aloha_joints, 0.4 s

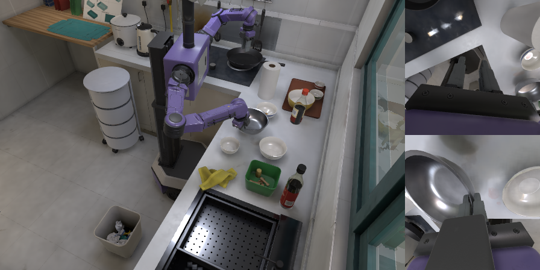R joints 72 80 100 129 69 76 -132, 420 -222 888, 15 36 -92, -35 -85 -39, 9. L joints 151 85 60 132 -11 -140 -31, 331 311 1080, 0 0 -100, 71 -70 0, 30. Torso joints 713. Base. Camera 468 -1329 1899, -17 69 -70, 97 26 2
[2.643, 1.482, 1.041, 2.300, -0.189, -2.447, -0.539, 0.32, 1.258, 1.402, 1.740, 2.251, 1.206, 1.320, -2.304, 0.10, 0.713, 0.000, 0.000, 0.000]

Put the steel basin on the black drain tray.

[2.643, 1.482, 1.041, 2.300, -0.190, -2.446, -0.541, 0.32, 1.372, 1.745, 1.809, 2.380, 1.303, 1.400, -2.177, 0.00, 0.713, 0.000, 0.000, 0.000]
